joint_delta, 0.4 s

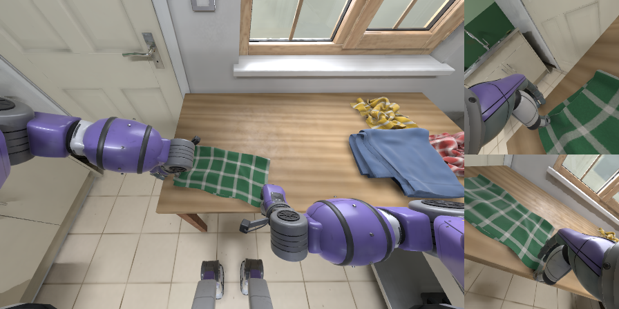R joints 52 46 -94 139 -8 -98 101, 273 -105 828, 1 3 -100, 98 -18 0, 27, tips 15 26 124, 21 68 126, 4 68 125, -13 69 122. L joints 97 40 -119 116 48 -97 159, 384 225 828, -1 0 -100, -31 -95 0, 27, tips 15 -26 125, 21 -68 125, 4 -68 125, -12 -69 122. Torso joints 476. Base. Head 0 57. Camera 134 0 1351, 54 0 -84, 0 -100 0

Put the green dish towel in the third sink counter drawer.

R550552550542628503472505t500497500i500502500m500503500r500502500 L536536503546499482471505t500503500i500498500m500498500r500498500 B500500500 E500499
